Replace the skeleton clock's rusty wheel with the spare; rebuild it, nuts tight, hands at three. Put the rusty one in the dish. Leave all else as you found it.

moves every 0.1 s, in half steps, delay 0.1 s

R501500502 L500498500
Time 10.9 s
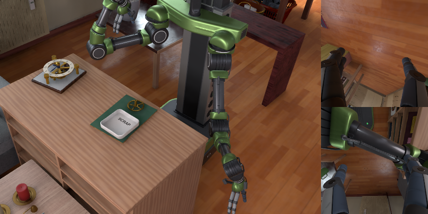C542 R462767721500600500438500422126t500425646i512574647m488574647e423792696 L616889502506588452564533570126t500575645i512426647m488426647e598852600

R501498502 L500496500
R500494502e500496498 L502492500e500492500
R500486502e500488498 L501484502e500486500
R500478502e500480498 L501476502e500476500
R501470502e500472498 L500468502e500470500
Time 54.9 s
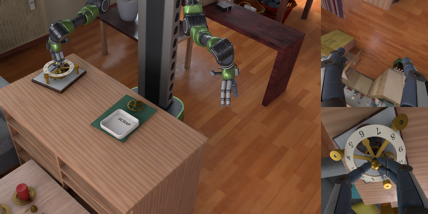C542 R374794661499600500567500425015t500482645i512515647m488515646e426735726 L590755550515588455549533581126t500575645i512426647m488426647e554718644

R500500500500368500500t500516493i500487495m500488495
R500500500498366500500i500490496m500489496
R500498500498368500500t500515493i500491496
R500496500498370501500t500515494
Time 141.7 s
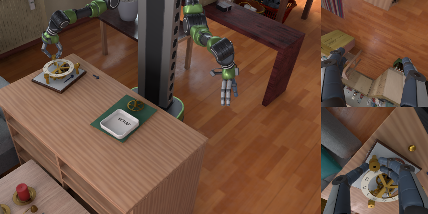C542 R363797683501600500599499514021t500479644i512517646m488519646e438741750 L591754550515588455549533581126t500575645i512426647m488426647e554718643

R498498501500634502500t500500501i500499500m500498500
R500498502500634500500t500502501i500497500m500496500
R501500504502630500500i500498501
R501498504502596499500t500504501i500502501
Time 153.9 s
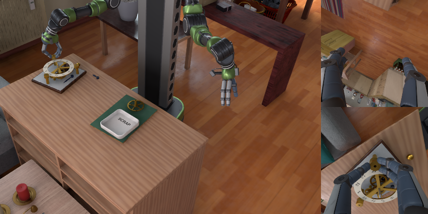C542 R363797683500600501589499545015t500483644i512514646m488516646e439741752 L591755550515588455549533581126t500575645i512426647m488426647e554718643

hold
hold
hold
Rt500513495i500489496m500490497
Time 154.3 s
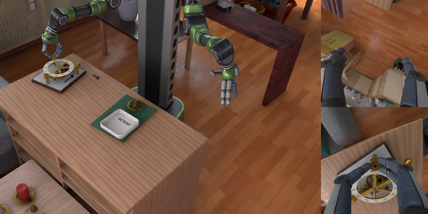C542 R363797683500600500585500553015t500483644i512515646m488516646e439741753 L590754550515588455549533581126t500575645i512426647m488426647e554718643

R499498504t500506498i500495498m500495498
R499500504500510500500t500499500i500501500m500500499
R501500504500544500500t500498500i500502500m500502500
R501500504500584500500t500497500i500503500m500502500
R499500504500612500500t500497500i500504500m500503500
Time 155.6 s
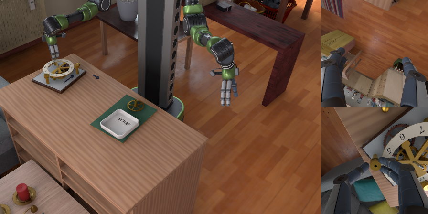C542 R363797683499600500548500412021t500480646i512517647m488519647e426738736 L591755550515588455549533581126t500575645i512426647m488426647e554718643

R500500502500420498500t500510496i500491497m500491497
R500500502500384500500t500514493i500488495m500488495
R500500502500370500500t500513494
R500498502500366500500t500514495i500487496m500488496
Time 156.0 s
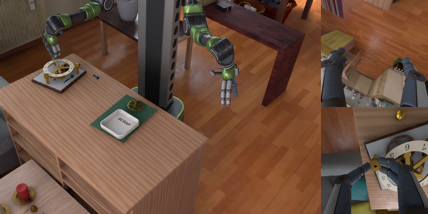C542 R363797683500600500582500443015t500484644i512515646m488517646e430739740 L591755550515588455549533581126t500575645i512426647m488426647e554718644

R500498502498364500500i500488496
R500498502498368500500t500514495
R500498502498374501500
R500498502498402501500
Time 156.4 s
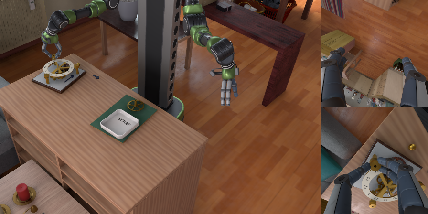C542 R363797683501600501598499521015t500483644i512515646m488516646e437741750 L591755550515588455549533581126t500575645i512426647m488426647e554718643

R500496502498444501500
R500494502
hold
Rt500512496i500491497m500491497
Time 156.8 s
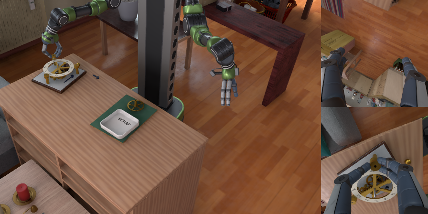C542 R363797683500600500585500553015t500483644i512515646m488516646e439741753 L591755550515588455549533581126t500575645i512426647m488426647e554718643

hold
hold
R500492502t500509497i500492497m500492498
R501484502t500508497i500493497m500493498
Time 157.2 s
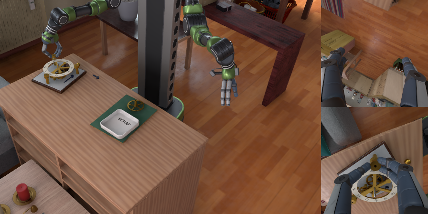C542 R363796683500600500585500553015t500483644i512515646m488516646e439741753 L591755550515588455549533581126t500575645i512426647m488426647e554718643

R504474499t500507498i500494498m500494498
R512468494500502500500
R529474480500508500500t500506498
R551484465500514500500
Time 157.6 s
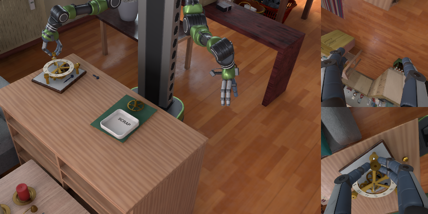C542 R364792682500600500585500552016t500483645i512515646m488517646e440741753 L591754550515588455549533581126t500575645i512426647m488426647e554718643

R573496449500520500500i500494498m500495498
R588500438500522500500
R597504434500524500500
R600504433498524500500
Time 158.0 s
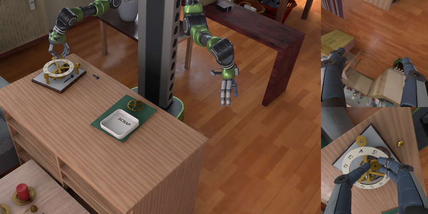C542 R377791672500600500591500542016t500483645i512515646m488517646e440741753 L591755550515588455549533581126t500575645i512426647m488426647e554718643

R600504433498526500500
R598504432498526500500
R595506434500526500500
R591512437500524498500t500508497i500493498m500493498
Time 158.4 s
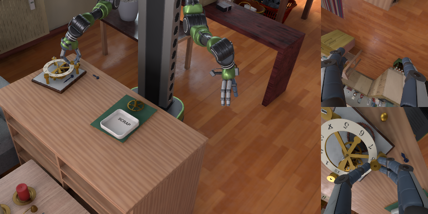C542 R396792660499600500596501527016t500483645i512515646m488517646e439741748 L591755550515588455549533581126t500575645i512426647m488426647e554718643

R583532443499520498500
R575554450499518498500t500509497i500492497m500492498
R570570455500518498500
R564572455500518500500m500492497
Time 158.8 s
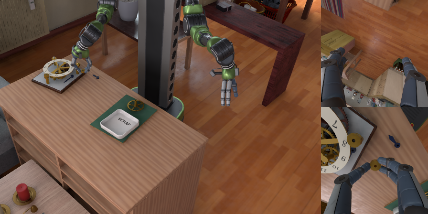C542 R411799650500600500599500514016t500483644i512515646m488517646e439740739 L591755550515588455549533581126t500575645i512426647m488426647e554718643

R549568466498514500500
R534562479498508500500
R516548491
R506532499t500507498i500494498m500494498
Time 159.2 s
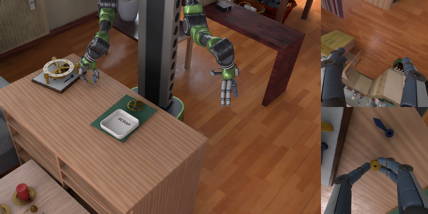C542 R419811643500600500600500506015t500483645i512515646m488516646e440738730 L591755550515588455549533581126t500575645i512426647m488426647e554718644

R500516502t500502499i500498499m500498499
Rt500499500i500501500m500501500
Rt500498500i500502500m500502500
Rt500497500i500503500m500503500
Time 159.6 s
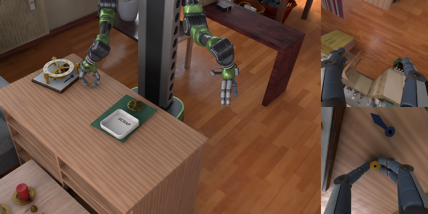C542 R420815643500600500600500506018t500481645i512516646m488518646e440737729 L591754550515588455549533581126t500575645i512426647m488426647e554718644

Rt500497500i500504500m500504500
hold
Ri500504500
Rt500499500
hold
Rt500499500
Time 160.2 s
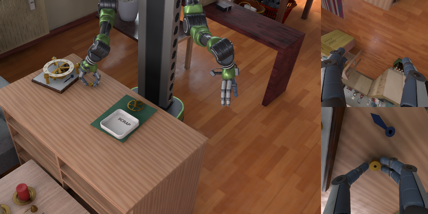C542 R420815643500600500600500506026t500478645i512521646m488522646e440737729 L591755550515588455549533581126t500575645i512426647m488426647e554718643

Rm500501500
Rt500499500
hold
R500496502
R500478502
R495458503500502500500
R481446502500510500500
R461444501500518500500
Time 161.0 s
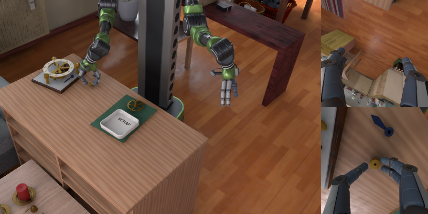C542 R420811643500600500600500506028t500477645i512522646m488523646e440737729 L591755550515588455549533581126t500575645i512426647m488426647e554718643

R437448498500530500500
R417450497500538500500
R404454496500544500500
R400456497500546500500
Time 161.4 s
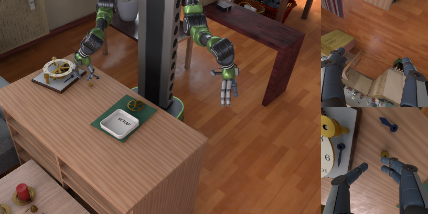C542 R410802643500600500599500490028t500477645i512522646m488523646e438737727 L591755550515588455549533581126t500575645i512426647m488426647e554718643

R400462497500546500500
R402468496500546500500
R402474498500546500500
R402476496500546500500
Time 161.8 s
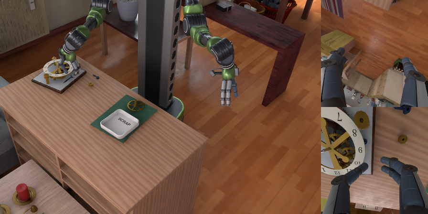C542 R392795641500600500592500462028t500477645i512522646m488523646e431733719 L591755550515588455549533581126t500575645i512426647m488426647e554718644

R402478498502546500500
R402478498501544502500
R410480498500540502500
R420484498500536502500
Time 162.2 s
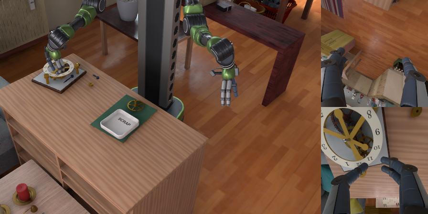C542 R374791640500600500578500437028t500477645i512522646m488523646e422727709 L591755550515588455549533581126t500575645i512426647m488426647e554718644

R443494499500526500500
R465504502500518500500
hold
R495504503
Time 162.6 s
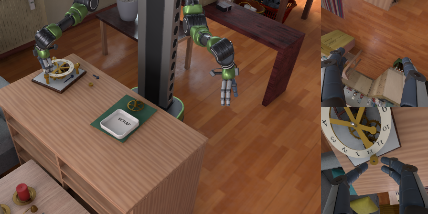C542 R363790639500600500565500424028t500477645i512522646m488523646e414720702 L591755550515588455549533581126t500575645i512426647m488426647e554718644

hold
hold
hold
R500516502
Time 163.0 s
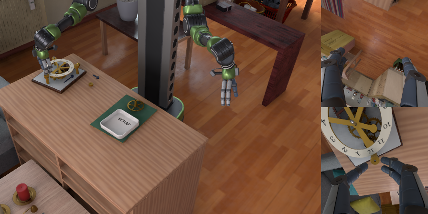C542 R362791640500600500564500423028t500477645i512522646m488523646e413720702 L591755550515588455549533581126t500575645i512426647m488426647e554718644

R499532504
R499540504
R499536504
R499522504
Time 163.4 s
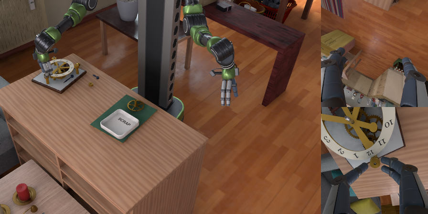C542 R362796640500600500564500423028t500477645i512522646m488523646e413719701 L591755550515588455549533581126t500575645i512426647m488426647e554718644

hold
hold
Rt500503500i500496500m500496500
hold
Rt500504500i500496500m500496500
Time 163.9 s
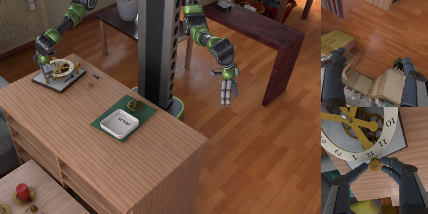C542 R362798640500600500564500423027t500477645i512522646m488522646e412718700 L591755550515588455549533581126t500575645i512426647m488426647e554718644

Rt500504500i500495500m500495500
hold
Rt500501500i500499500m500499500
Rt500508496i500494497m500493497
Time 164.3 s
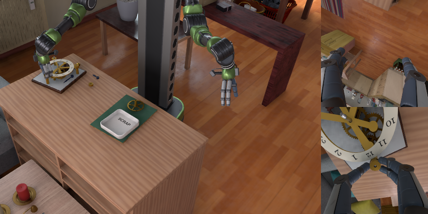C542 R362798639500600500564500423019t500481645i512517647m488518647e412718700 L591755550515588455549533581126t500575645i512426647m488426647e554718644

Rt500517492i500487494m500487494
R500498502500492500500t500520490i500484493m500484493
R500498502500454500500
R500498500500410500500t500519492i500485494m500484494
R500496500498378500500
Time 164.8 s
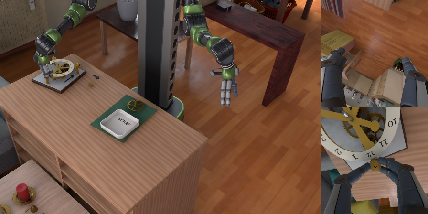C542 R362799640500600500570500429014t500484643i512515645m488516645e413719701 L590755550515588455549533581126t500575645i512426647m488426647e554718644

R500496500500368500500m500485494
R500498500500366500500
R500498500498366501500
R502498500498370501500
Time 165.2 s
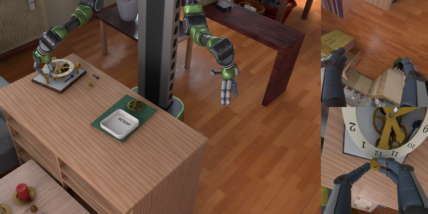C542 R362799639501600501600499498014t500484644i512515645m488515645e419729714 L590754550515588455549533581126t500575645i512426647m488426647e554718644

R502498500498378501500
R500498500498412501500
hold
R500496502498484500500
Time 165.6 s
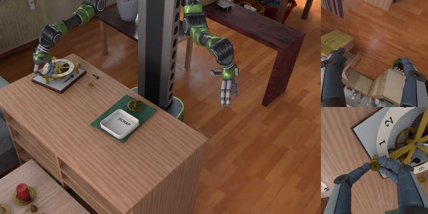C542 R362798639500600501575500566014t500484644i512515645m488515645e421733723 L590754550515588455549533581126t500575645i512426647m488426647e554718644

hold
hold
hold
hold
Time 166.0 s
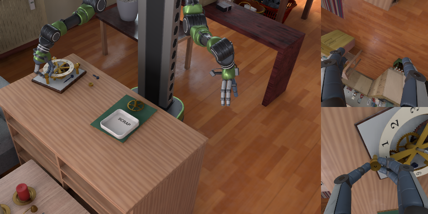C542 R362798639500600500570500571014t500484644i512515645m488515645e421734724 L591754550515588455549533581126t500575645i512426647m488426647e554718644

hold
R501498502498502500500t500511496i500491497m500491497
R501498502500510500500t500502500i500498500m500498500
R501498502500542500500t500499500i500501500m500501500
R501498504500578500500t500498500i500502500m500502500
R499498504500608500500t500497499i500504499m500503499
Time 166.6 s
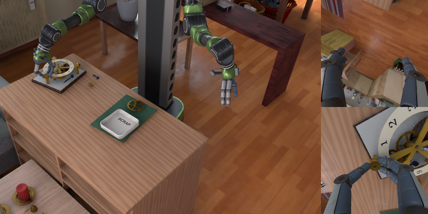C542 R362798639500600500576500565017t500482645i512516646m488517646e421733723 L591754550515588454549533581126t500575645i512426647m488426647e554718644

R499498504500624500500i500504500m500504500
R499498504500632502500t500498500m500503500
R499498504500634502500t500496501i500501501m500501501
R499498504501634502500i500497501m500497501
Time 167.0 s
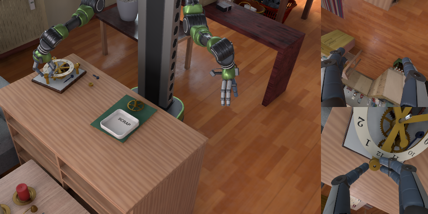C542 R362798639501600500600499499024t500479644i512520646m488520646e420730715 L591755550515588455549533581126t500575645i512426647m488426647e554718644

R497498503502632500500t500497501
R499498504502600500500t500499501i500501500m500501500
Rt500506499i500497499m500497499
R499498504500484500500t500500501i500499500m500499500
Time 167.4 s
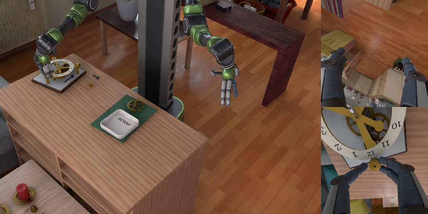C542 R362798639500600500570500429026t500475645i512518647m488518647e413719701 L591755550515588455549533581126t500575645i512426647m488426647e554718644

R500498502500424500500t500504500i500498500m500497500
R500498502500386500500t500504500i500501500
R499498504500370500500t500505500
R499498504500366500500t500503499i500496499m500497499
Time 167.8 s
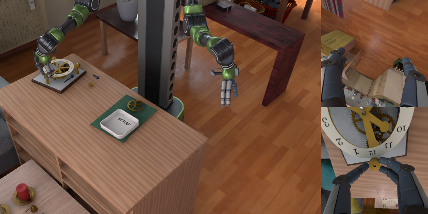C542 R362798639500600500588500453021t500479645i512518647m488516646e416724706 L591755550515588455549533581126t500575645i512426647m488426647e554718644

R500498502498366500500t500509496i500491497m500493497
R500498500498370500500t500514493i500487495m500488495
R500498500498374501500t500515494i500489496
R498496500498400501500t500507498i500495499m500495499
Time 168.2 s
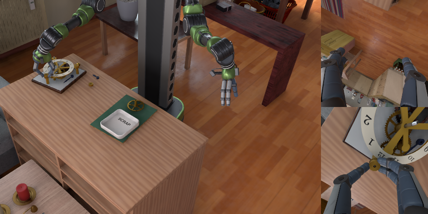C542 R362798639501600501594499533015t500482644i512515645m488514645e421732719 L591755550515588455549533581126t500575645i512426647m488426647e554718644

R498496501496444501500t500499501i500501501m500501501
R498496501498500501500t500497501i500502500m500502500
R500498502498556500500t500496501i500503500m500503500
R500500502500596500500t500496500i500504500m500504500
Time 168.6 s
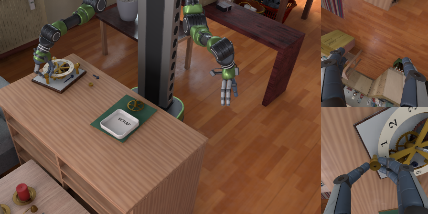C542 R362798639500600500573500568018t500481645i512516646m488516646e421733724 L591754550515588454549533581126t500575645i512426647m488426647e554718644

R499500504500618500500t500496500i500504500m500504500
R497498503500628502500t500498500i500504500m500504500
R497496503500632502500t500499500m500504500
R499496504500634502500t500504500i500496500m500496500
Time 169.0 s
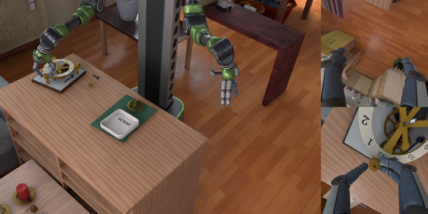C542 R362798639501600500600499509027t500476645i512521646m488520646e420730717 L591755550515588455549533581126t500575645i512426647m488426647e554718643

R499498504502634500500i500496500m500496500
R499498504502620500500t500504500
R499496504502578500500t500501500i500501500m500500501
R499496506502520500500t500505498i500497499m500497499
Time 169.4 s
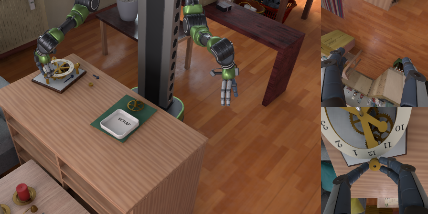C542 R362798639500600499575499434021t500480645i512518646m488518646e414720703 L591755550515588455549533581126t500575645i512426647m488426647e554718644

R499498504500452500500t500510497i500492498m500492498
R500498502500402500500t500508497i500493498m500493497
R500498502500376500500t500506498m500495498
R500498502500368500500t500508497i500493498m500495498
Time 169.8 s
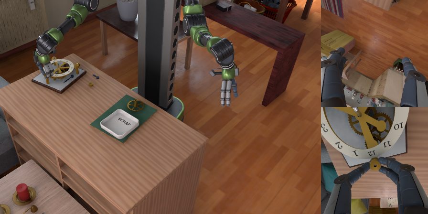C542 R362798639500600500578500437016t500483644i512517646m488516646e415723705 L591755550515588455549533581126t500575645i512426647m488426647e554718644

R500498502500366500500t500510496i500492497m500494498
R500498502498366500500t500512495i500491497m500492497
R501498502498372500500t500513495i500490497m500491497
R501498502498382501500t500514494i500489496m500490496
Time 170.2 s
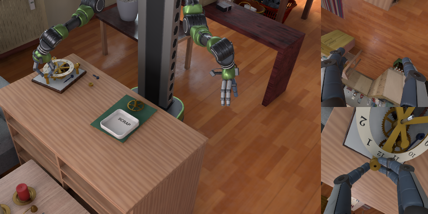C542 R362798639501600501599499513016t500483644i512516646m488515646e421731718 L591755550515588455549533581126t500575645i512426647m488426647e554718644

R500498502496420501500
R500498502496460501500
Rm500491497
hold
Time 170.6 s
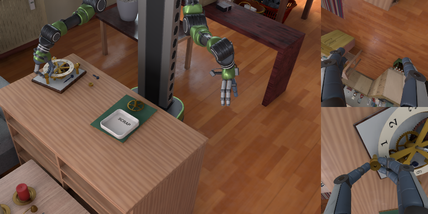C542 R362798639500600500571500570015t500483644i512516646m488515645e421734724 L591754550515588455549533581126t500575645i512426647m488426647e554718644

Rt500508497i500493498m500495498
R500498502500500500500t500506498i500495498m500496499
Rt500502499i500498499m500498499
R500496502500508500500t500499500i500501500m500501500
R499498504500542500500t500498500i500502500m500502500
